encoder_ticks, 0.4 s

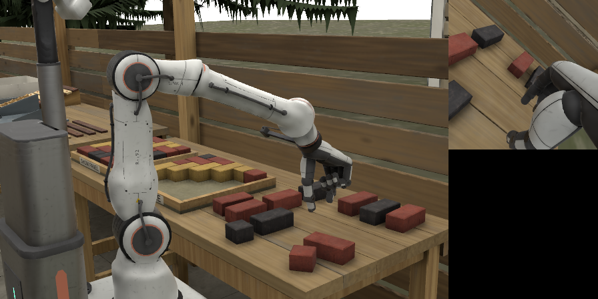R joints 15 -5 119 17 39 -53, 575 -60 107, 1 0 -100, 99 16 1, 38, tips 21 25 177, 21 108 178, 9 62 106, -14 57 94, -31 56 85. Torso joints 352. Base. Camera -478 -1096 630, 56 79 -25, 81 -59 -3
2220,1989,3404,2240,2496,1449,38,21,25,177,21,108,178,9,62,106,-14,57,94,-31,56,85,352,0,0,2048

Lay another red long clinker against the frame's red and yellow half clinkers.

2379,1964,3438,2318,2597,1185,38,21,26,177,21,108,178,9,62,106,-14,57,94,-30,56,84,352,0,0,2048
